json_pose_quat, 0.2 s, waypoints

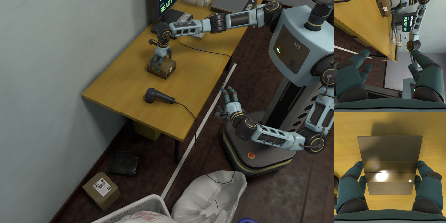R 628 -350 813, 6 -7 -100, -75 -66 0, 108, tips 19 -62 132, 19 62 132, -19 62 132, -19 -63 132. L 449 73 905, -8 -97 -24, -11 -23 97, 87, tips 19 51 131, 19 -51 131, -19 -51 131, -19 51 131. Camera 910 700 1767, -17 -58 -79, -96 29 -1
{"right": {"position": [0.628, -0.350, 0.813], "rotation": [0.019, 0.909, -0.414, 0.040], "gripper": 0.108, "thumb": [0.019, -0.062, 0.132], "index": [0.019, 0.062, 0.132], "middle": [-0.019, 0.062, 0.132], "ring": [-0.019, -0.063, 0.132]}, "left": {"position": [0.449, 0.073, 0.905], "rotation": [0.615, 0.786, -0.066, 0.003], "gripper": 0.087, "thumb": [0.019, 0.051, 0.131], "index": [0.019, -0.051, 0.131], "middle": [-0.019, -0.051, 0.131], "ring": [-0.019, 0.051, 0.131]}}

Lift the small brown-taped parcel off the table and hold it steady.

{"right": {"position": [0.629, -0.349, 0.815], "gripper": 0.093, "thumb": [0.019, -0.052, 0.134], "index": [0.019, 0.047, 0.135], "middle": [-0.019, 0.047, 0.135], "ring": [-0.019, -0.047, 0.135]}, "left": {"index": [0.019, -0.052, 0.131], "middle": [-0.019, -0.052, 0.131], "ring": [-0.019, 0.052, 0.131]}}
